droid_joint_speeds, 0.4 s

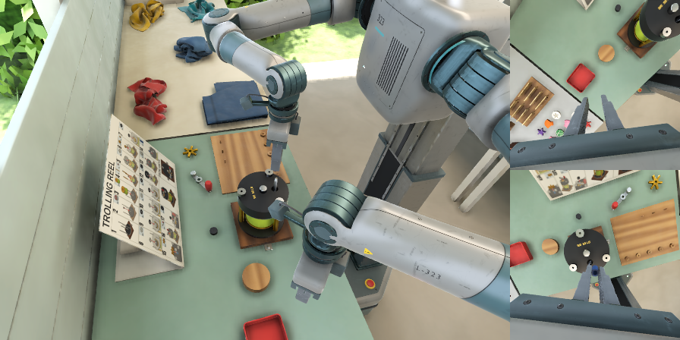R joints 79 5 -87 115 -98 97 135, 414 84 251, 0 -1 -100, -42 -91 1, 16. L joints 109 76 -117 124 89 -81 8, 453 432 264, 0 0 -100, -63 -77 0, 31. Torso joints 864. Base. Camera 626 639 874, -18 -65 -74, -97 23 3

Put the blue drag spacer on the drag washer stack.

[-0.03, -0.02, -0.04, -0.04, -0.03, -0.01, -0.03, 1.00, 0.00, 0.00, 0.00, 0.00, 0.00, 0.00, 0.00, 0.76, 0.000, 0.000, 0.000, 0.000]
